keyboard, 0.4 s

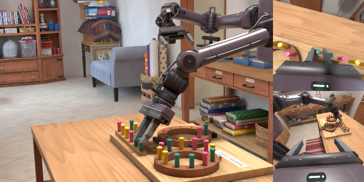R 179 155 1876, 24 40 -88, -97 5 -24, 110. L 1 391 1257, -54 78 -32, -51 0 86, 28. Camera 1303, -1 19 98, 100 3 0

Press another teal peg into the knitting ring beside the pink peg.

L> e1 x28
